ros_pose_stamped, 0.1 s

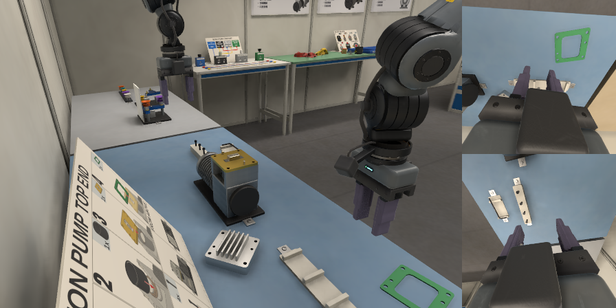R 301 -305 222, 0 0 -100, 93 -37 0, 68. L 379 307 106, -1 0 -100, 50 87 0, 36. Base. Camera 854 408 434, -67 -61 -42, -66 75 -3
right_pose: {position: {x: 0.3008, y: -0.3050, z: 0.2223}, orientation: {x: -0.828, y: -0.560, z: -0.001, w: 0.001}}
right_gripper: {position: 0.0679}
left_pose: {position: {x: 0.3790, y: 0.3068, z: 0.1057}, orientation: {x: -0.258, y: -0.966, z: 0.001, w: 0.003}}
left_gripper: {position: 0.0364}
base: {forward: 0.0000, left: 0.0000, turn_left: 0.000}

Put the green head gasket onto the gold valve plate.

right_pose: {position: {x: 0.3009, y: -0.3048, z: 0.2226}, orientation: {x: -0.828, y: -0.560, z: -0.001, w: 0.000}}
left_pose: {position: {x: 0.3769, y: 0.3455, z: 0.0812}, orientation: {x: -0.158, y: -0.987, z: 0.001, w: 0.000}}
base: {forward: 0.0001, left: 0.0000, turn_left: 0.000}
